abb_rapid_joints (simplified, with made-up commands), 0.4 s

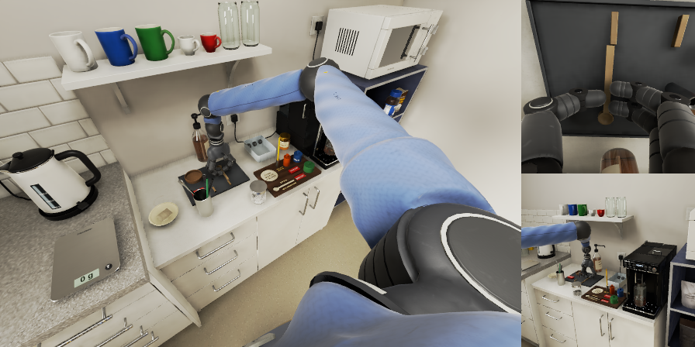R joints 91 38 -112 80 -70 4 46, 871 -324 19, 0 0 -100, 5 100 0, 3, tips 0 -15 158, 15 11 160, -15 11 160. Torso joints 724. Base. Head -34 44. Camera 126 -53 744, 59 -41 -69, -57 -82 0
MoveAbsJ [91.3,37.7,-111.6,80.0,-69.7,4.3,45.9], v10, fine, tool0;
g_MoveTo 3.2;
Set_thumb [0.0,-14.5,158.2];
Set_index [15.2,11.2,159.8];
Set_middle [-15.2,11.2,159.8];
Set_torso [724.4];
Set_base [0.0,0.0,0.0];
Set_head [-34.4,43.6];

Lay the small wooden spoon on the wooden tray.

MoveAbsJ [92.2,37.9,-111.1,80.6,-70.8,4.6,46.1], v40, fine, tool0;
g_MoveTo 0.0;
Set_thumb [0.0,-12.6,156.6];
Set_index [15.2,9.2,158.8];
Set_middle [-15.2,9.2,158.8];
Set_head [-34.4,43.5];
